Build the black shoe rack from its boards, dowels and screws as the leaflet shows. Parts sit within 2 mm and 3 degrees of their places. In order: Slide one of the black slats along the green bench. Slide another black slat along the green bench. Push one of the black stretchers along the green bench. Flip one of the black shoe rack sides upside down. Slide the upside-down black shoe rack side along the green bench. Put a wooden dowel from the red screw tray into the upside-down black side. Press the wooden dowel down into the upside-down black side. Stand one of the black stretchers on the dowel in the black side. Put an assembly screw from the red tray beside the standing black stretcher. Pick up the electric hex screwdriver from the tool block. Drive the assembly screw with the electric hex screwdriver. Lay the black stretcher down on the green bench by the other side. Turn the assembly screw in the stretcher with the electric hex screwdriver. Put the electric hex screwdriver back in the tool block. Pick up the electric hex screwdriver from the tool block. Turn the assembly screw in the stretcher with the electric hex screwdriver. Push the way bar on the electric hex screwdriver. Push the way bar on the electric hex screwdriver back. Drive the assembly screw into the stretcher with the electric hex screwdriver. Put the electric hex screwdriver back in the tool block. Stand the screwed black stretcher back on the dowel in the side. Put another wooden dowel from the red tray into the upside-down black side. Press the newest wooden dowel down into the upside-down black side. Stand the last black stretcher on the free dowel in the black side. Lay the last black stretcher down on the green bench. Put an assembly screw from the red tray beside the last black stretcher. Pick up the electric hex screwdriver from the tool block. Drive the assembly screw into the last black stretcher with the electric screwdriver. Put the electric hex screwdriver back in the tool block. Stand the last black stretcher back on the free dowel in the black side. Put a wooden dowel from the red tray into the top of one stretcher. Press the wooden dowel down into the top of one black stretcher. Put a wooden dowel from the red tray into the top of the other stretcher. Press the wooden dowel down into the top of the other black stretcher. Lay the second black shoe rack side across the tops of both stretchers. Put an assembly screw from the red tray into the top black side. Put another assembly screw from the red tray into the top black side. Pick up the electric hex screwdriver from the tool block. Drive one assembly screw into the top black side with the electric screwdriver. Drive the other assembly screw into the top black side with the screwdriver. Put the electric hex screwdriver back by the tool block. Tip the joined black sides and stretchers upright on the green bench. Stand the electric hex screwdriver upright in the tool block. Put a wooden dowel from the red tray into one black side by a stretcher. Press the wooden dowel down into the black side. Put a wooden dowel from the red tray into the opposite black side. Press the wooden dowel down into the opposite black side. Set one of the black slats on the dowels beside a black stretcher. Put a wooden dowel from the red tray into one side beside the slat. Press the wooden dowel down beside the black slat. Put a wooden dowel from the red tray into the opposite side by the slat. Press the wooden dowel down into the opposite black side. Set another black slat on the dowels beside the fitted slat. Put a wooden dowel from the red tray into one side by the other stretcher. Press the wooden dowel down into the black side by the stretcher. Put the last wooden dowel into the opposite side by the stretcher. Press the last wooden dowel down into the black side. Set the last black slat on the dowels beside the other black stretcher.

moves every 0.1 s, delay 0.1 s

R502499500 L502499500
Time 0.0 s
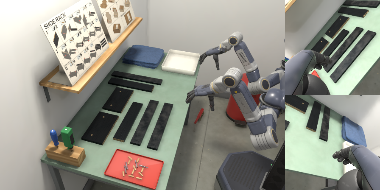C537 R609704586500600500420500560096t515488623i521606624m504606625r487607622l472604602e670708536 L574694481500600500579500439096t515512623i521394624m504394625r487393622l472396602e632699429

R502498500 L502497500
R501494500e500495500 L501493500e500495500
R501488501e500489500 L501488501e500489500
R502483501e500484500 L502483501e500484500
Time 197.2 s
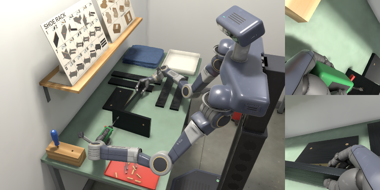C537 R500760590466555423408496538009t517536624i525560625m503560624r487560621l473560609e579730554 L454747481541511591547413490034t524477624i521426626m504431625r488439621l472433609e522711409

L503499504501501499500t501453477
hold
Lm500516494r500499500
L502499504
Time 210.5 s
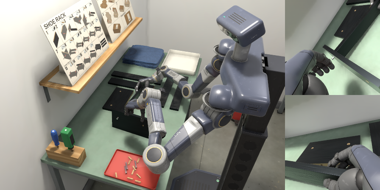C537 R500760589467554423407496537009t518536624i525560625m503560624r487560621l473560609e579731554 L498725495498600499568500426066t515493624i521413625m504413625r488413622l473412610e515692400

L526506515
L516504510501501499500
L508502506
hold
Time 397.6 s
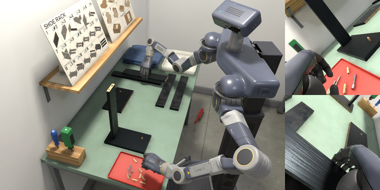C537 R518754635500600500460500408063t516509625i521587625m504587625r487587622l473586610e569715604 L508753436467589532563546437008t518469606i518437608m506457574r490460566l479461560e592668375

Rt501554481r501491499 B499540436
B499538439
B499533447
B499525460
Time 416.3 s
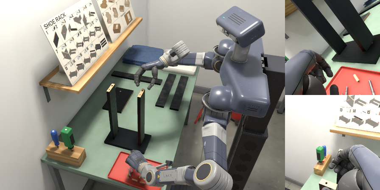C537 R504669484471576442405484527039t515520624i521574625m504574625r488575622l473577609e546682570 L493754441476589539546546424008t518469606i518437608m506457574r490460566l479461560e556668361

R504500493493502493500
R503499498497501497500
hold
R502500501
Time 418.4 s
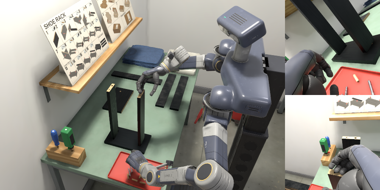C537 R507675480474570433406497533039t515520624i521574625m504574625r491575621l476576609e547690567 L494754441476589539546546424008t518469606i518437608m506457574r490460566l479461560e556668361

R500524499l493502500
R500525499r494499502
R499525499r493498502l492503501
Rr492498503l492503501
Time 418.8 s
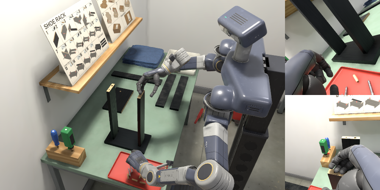C537 R507677481472570434406494533040t515520624i521574625m504575625r492576620l477576608e548691568 L494754441476589539546546424008t518469606i518437608m506457574r490460566l479461560e556668361

Rl491503501
Rr491497503l490503500
hold
Rr491496503l489503500
R499524499r491496504l489504500
R499518499r490496504
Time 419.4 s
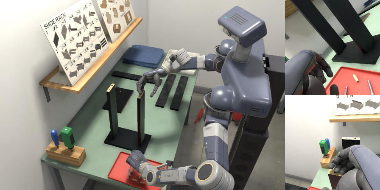C537 R507676481471570434406492533040t515520624i521574625m504575626r491576620l476576609e548691568 L494754441476589539546546424008t518469606i518437608m506457574r490460566l479461560e556668361

R498512499l488505500e499501498
R498503500e497495498
R499496501
R496493504498497495500r494498500l493504500
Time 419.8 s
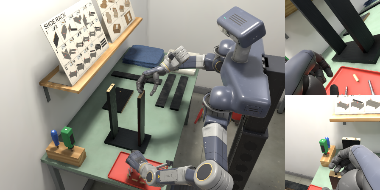C537 R506674480475571435406497533039t515520624i521574625m504574626r484573624l468578609e546688567 L493754441476589539546546424008t518469606i518437608m506457574r490460566l479461560e556668361

R494492509498493497500r496501500l499500500
R491494514498490498500r501502499l506497500
R490500515499489500500r505503498l508496500
R493509510499492500500r506503499
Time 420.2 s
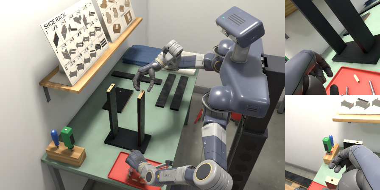C537 R503672484485571431402501522039t515520624i521574625m504574626r481573623l468579609e548689570 L493754441476589539546546424008t518469606i518437608m506457574r490460566l479461560e556668361

R498518504r504502499
R500526501r503500500l501500500e513520504
R501529501l501500500e515521504
R503527501r501500500e514521502
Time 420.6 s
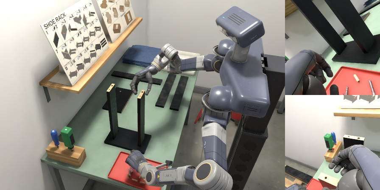C537 R501681486489571430401501517039t515520624i521574625m504574626r487575622l472577609e553696572 L493754441476589539546546424008t518469606i518437608m506457574r490460566l479461560e556668361

R503523501e512517501
R502517501
R501511500
R501506500
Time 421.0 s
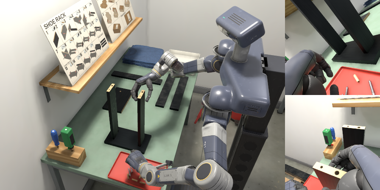C537 R501690486489571430401501517039t515520624i521574625m504574626r487575622l472577609e558704573 L493754441476589539546546424008t518469606i518437608m506457574r490460566l479461560e556668361

hold
hold
Rt500504500i500496500m500495500r500495500l500495500
Rr500494500
Rt500504500i500496500m500495500l500495500
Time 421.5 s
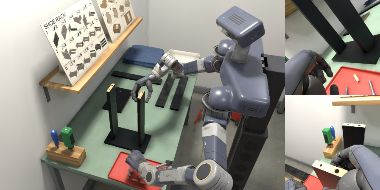C537 R501691486489571430401501517036t515522624i521573625m504572626r487572622l472574609e559705573 L493754441476589539546546424008t518469606i518437608m506457574r490460566l479461560e556668361

Rt500504500i500496500m500494500r500494500l500495500
Ri500496500m500495500r500494500l500495500
Rt500503500i500496500m500494500r500494500l500495500
Rt500504500i500496500m500494500r500494500l500495500
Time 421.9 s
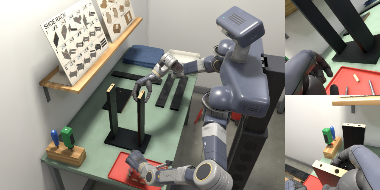C537 R501691486489571430401501517025t515526624i521567625m504565626r487565622l472568609e559705573 L493754441476589539546546424008t518469606i518437608m506457574r490460566l479461560e556668361

Ri500496500m500494500r500494500l500495500
Rt500504500i500496500m500494499r500494500l500495500
Rt500504500i500496500m500500499r500494500l500495500
Rt500504500i500496500r500494500l500495500
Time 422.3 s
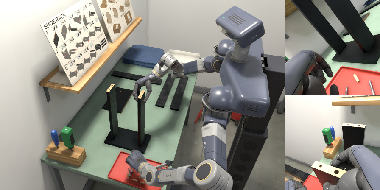C537 R501691486489571430401501517016t515530624i521563625m504560626r487558622l472562609e559705573 L493754441476589539546546424008t518469606i518437608m506457574r490460566l479461560e556668361

Rt500504500i500495500r500499499l500495500
Rt500502500i500499500m500499500r500499499l500498500
Rt500507498i500497499m500497500
Rt501512496i499494497m500496499r501496499
Rt501513495i499492497m500496498
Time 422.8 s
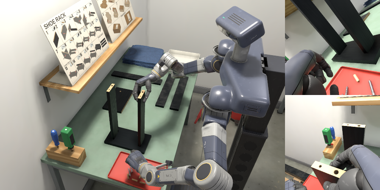C537 R501691486489571430401501517013t515533624i521561626m504560625r487557622l472557609e559705573 L493754441476589539546546424008t518469606i518437608m506457574r490460566l479461560e556668361

Rt501514496i500491497m500495498r501496498l501499500
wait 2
R503499505498500501500t502526490i499485495m501492497r500495498
R505499510497500502500t505541478i498477490m501488495r501493497
R508499517494500502500t507547470i498472486m501485493r501492497
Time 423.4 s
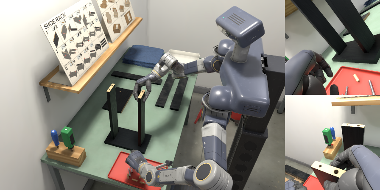C537 R501691487488570429401500517011t516534624i522560625m504559625r487557622l473556609e560706573 L493754441476589539546546424008t518469606i518437608m506457574r490460566l479461560e556668361

R509500525491500503500t507548469i497472486m501485493l500499500
R511500532488500504500
R513501536486500504500m500484493e552533503
R513503536485499504500e555532495
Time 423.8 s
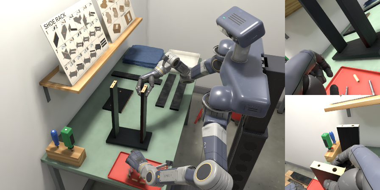C537 R505690498485558420401497517009t517535624i522560625m506559625r488557622l473556609e574716576 L493754441476589539546546424008t518469606i518437608m506457574r490460566l479461560e556668361

R513506535485499504500e553532485
R514508535486499504500i497471485m501484492l501498499
R514510534486499503500
R514512532485499503500t505546470l500498499
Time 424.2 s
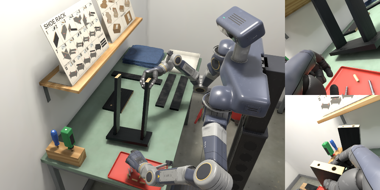C537 R510690513481538409402492517009t517535624i522560626m504559625r488557622l473555609e597729571 L493754441476589539546546424008t518469606i518437608m506457574r490460566l479461560e556668361

R513513530486498503500
R511512523489498502500
R508510515492498501500
R505507506495498500500
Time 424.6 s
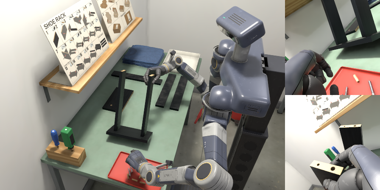C537 R515693526479519404402489519009t518535624i522560625m504558625r488556621l473554608e609737557 L493754441476589539546546424008t518469606i518437608m506457574r490460566l479461560e556668361

R503505499
hold
hold
R503505500501498499500t502541476i498474488m500487494r501495498
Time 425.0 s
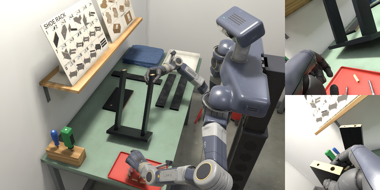C537 R515693528479516404402489519009t518535624i522560625m504558625r488556621l473554608e610738554 L493754441476589539546546424008t518469606i518437608m506457574r490460566l479461560e556668361

R504507505t500535482i498478490m500489495r501496499l500501501
R506510512502499499500t498528488i499482493m501491497r500497499
R508512517504499499500t497523490i499485494m501492497r500498499
R510515523505499499500t496520492i496486495m501493497
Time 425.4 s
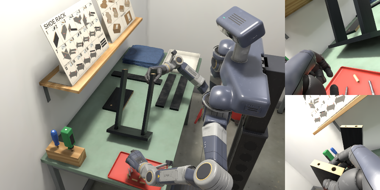C537 R517695533479519404403488519010t518535624i523561626m504558625r488556622l473555609e611738554 L493754441476589539546546424008t518469606i518437608m506457574r490460566l479461560e556668361

R511519528506499500500t495518493i497487495m500493497e507498505
R511521529507500500500t495516494i498487496r500498500
R510522529507501500500i499488496r500499500
R509524527507501500500t495516495m501494498
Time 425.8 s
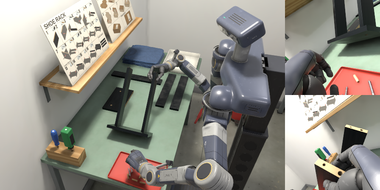C537 R521702546477526406403485519010t517534624i520561625m504558625r488555621l473555609e613737556 L493754441476589539546546424008t518469606i518437608m506457574r490460566l479461560e556668361

R509524526507500500500t495516495m501495498r500498499
R509525526507501500500t496516495i500490497
R509525525506501501500t497516495m500496498r500499500
R509527524506501500500
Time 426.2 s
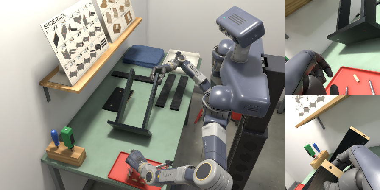C537 R525713558474534410404482521011t515532625i520560625m505557625r487554621l473555609e615737555 L493754441476589539546546424008t518469606i518437608m506457574r490460566l479461560e556668361

R509528523506502500500i500491497
R508529521507502500500r500499500
R508530520507502500500e505499501
R508531518506502500500
